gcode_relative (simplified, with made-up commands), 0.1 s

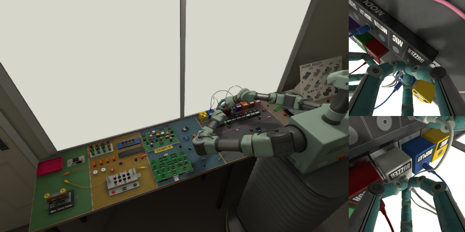R 690 92 74, 50 51 -70, 49 51 71, 5, tips 0 -7 144, 12 5 146, -11 5 145. L 596 151 51, 58 -39 -72, -60 40 -70, 4, tips 0 5 143, 12 -4 145, -11 -4 146. Base. Camera -338 821 1099, 70 -25 -67, -35 -94 -2

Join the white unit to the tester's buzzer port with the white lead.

T1 G91 G1 X0.0 Y0.0 Z0.0 A0.0 B0.0 C0.0 S8.8
T1 M100 (thumb) 0.0 -2.0 0.1
T1 M100 (index) 1.8 0.9 0.3
T1 M100 (middle) -1.4 0.1 0.2
T2 G91 G1 X0.0 Y0.0 Z0.0 A0.0 B0.0 C0.0 S7.6
T2 M100 (thumb) 0.0 1.4 0.1
T2 M100 (index) 1.6 -0.9 0.3
T2 M100 (middle) -1.6 -0.9 0.3
